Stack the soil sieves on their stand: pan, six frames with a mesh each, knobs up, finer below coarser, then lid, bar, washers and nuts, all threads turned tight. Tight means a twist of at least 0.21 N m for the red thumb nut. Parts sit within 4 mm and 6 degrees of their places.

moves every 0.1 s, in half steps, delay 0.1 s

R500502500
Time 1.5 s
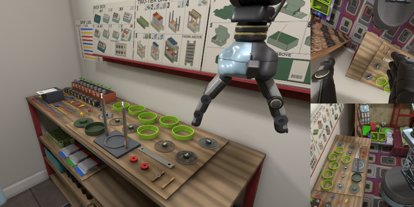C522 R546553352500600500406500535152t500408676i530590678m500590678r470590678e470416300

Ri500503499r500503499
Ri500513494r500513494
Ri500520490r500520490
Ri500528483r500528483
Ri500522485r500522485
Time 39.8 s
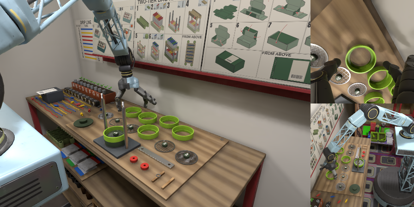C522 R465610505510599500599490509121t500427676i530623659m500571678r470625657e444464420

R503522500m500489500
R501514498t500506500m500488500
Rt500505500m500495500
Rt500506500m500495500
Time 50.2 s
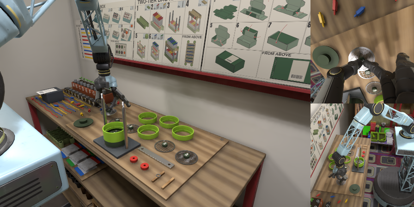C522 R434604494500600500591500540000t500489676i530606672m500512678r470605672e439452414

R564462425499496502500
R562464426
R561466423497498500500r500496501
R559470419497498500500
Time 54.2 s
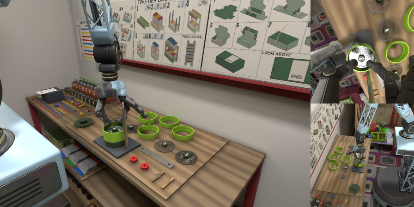C522 R455593430500600500592500540024t500475676i530625656m500522678r470624657e450421380

hold
hold
R503492507501494498500t500496500m500504500
R506482516501488498500t500493500m500507500
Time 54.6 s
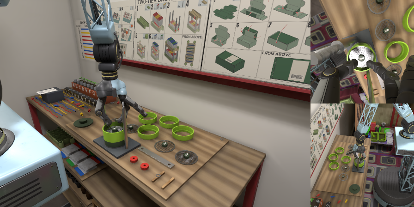C522 R455592430500600500592500540023t500476676i530625657m500522678r470624657e450420380

R506470526500480500500t500490500m500510500
R509464533500472500500t500488500m500511500
R516468540501468498500t500488500m500512500
R520478548501466498500t500487500m500512500
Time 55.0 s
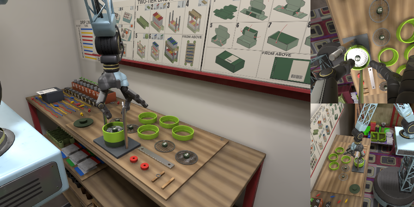C522 R457584438501600501581499558048t500463676i530625657m500535678r470624657e451418376

R527496553501466498500t500488500m500512500
R533512557501466498500t500487500m500512500
R535524558503464500500t500488500m500512500
R540532562504464498500t500487500m500512500
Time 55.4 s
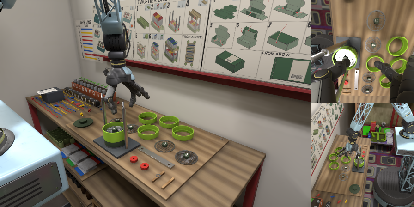C522 R463585449502600502566498575073t500451676i530625657m500547678r470624657e456422379

R541538563504466498500t500487500m500512500
R541540563504466498500t500487500m500512500e549548532
R542540561504466498500t500488500m500511500e551550528
R541538563504466498500t500488500m500511500
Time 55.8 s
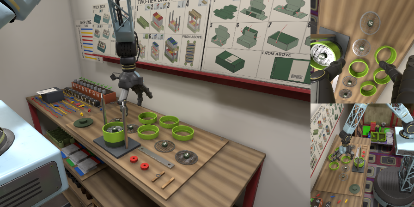C522 R472593462502600504543496590102t500437676i530625657m500562678r470624657e466432387

R541540563504466498500t500489500m500510500
R540542562506466499500
R542542559506468499500
R537540555506470499500
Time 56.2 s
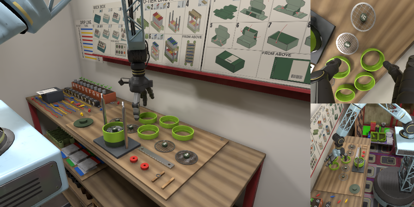C522 R481601476501600506518494598123t500426677i530625657m500573678r470624657e477445393

R530534545504476498500
R521524532503482500500
R510512517
R504504505503498500500
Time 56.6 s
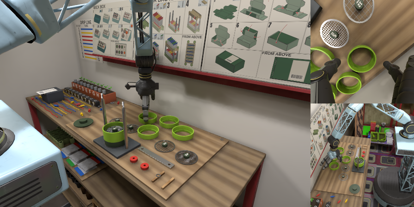C522 R486607485500600508502492600125t500425676i530625657m500573678r470624657e484457397

hold
hold
R503516500t500502500m500499500
R503530502t500506500m500495500
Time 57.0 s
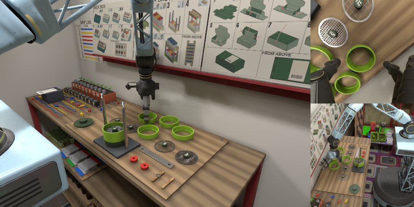C522 R487607485500600509501491600125t500425676i530625657m500573678r470624657e484457397

R503534502t500509500m500492500
R502530501t500510500m500490500
R500522500t500508500m500489500
R499514502t500506500m500489500
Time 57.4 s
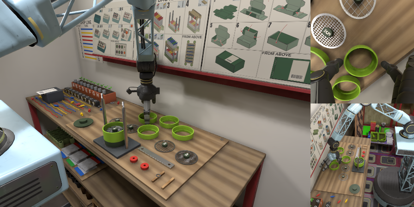C522 R487614485500600509502491600108t500433676i530625657m500564678r470624657e485461400

R500506500t500505500m500495500
Rt500506500m500495500
R500502500t500497500m500497500
R500500500t500501500i500498502m500489500r500496503
R498490499t500506500i500493506m500482499r500493506
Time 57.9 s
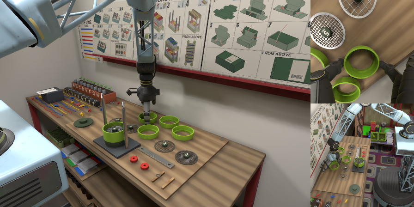C522 R487615486500600509502491600098t500436676i530625657m500557678r470624657e485462400

R496476492500504500500t500510500i500491508m500482499r500492506
R484464477500514500500t500516500i500491507m500480498r500492506e486456478
R473458459500524500500i500492506r500492506
R467454450500532500500i500493505m500481498r500492505
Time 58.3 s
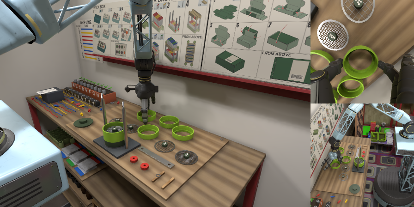C522 R485609482501600509509491599094t500436676i530614666m500553678r470615664e483457398

R465454446500534500500t500513500i500497502m500482498r500492505
R467458445499536502500t500512500m500483499r500492505
R472460446499536502500i500501499m500484499r500492504
R472462449497536500500t500511500m500485499r500492504
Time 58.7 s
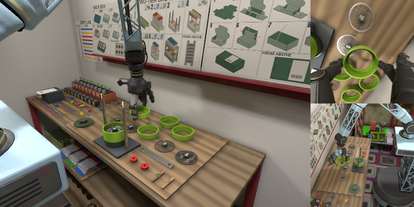C522 R478599471503600509535490593094t500436676i530606672m500554678r470605670e473442392

R472466449497536500500r500493504
R472470449497536500500
R472472446500536500500r500495503
R469478447500536500500
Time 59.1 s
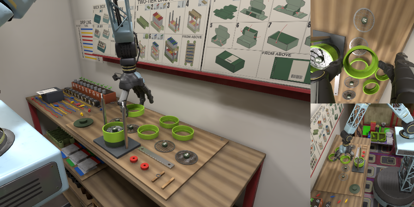C522 R472591459505600508559491580094t500436676i530603673m500554678r470598675e463431387

R470482445497534500500
R470488445497534500500
R468494444499536502500
R466498444500536500500
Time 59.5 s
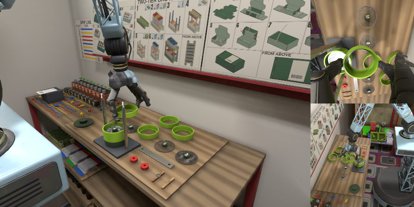C522 R465587447507600506578491562094t500436676i530603674m500554678r470595676e452423382

R467502443498536499500
R465504446498534499500
R467506450499530502500
R474506460499522502500
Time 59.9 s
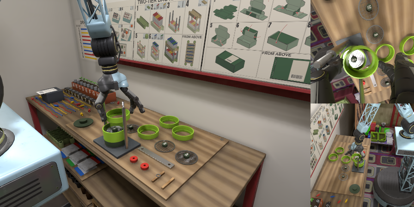C522 R458587435508600504592491539094t500436676i530603674m500554678r470595676e442418379

R482504473498516499500
R492502487e495494494
Re507496493
R503502500499500502500
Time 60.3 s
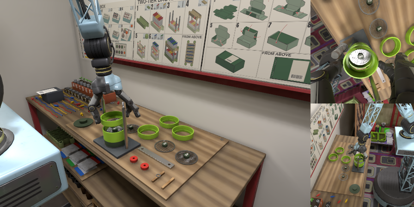C522 R455588430509600503595491529094t500436676i530603674m500554678r470595676e438416378

hold
hold
R500514497
R500524497
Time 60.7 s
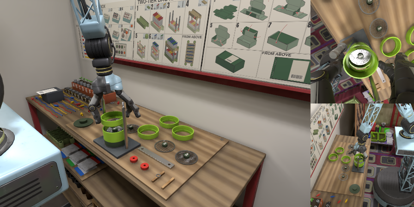C522 R455588430508600502595491529094t500436676i530603674m500554678r470595676e439416378

R500528500
R500526500
R501520498
R500516500
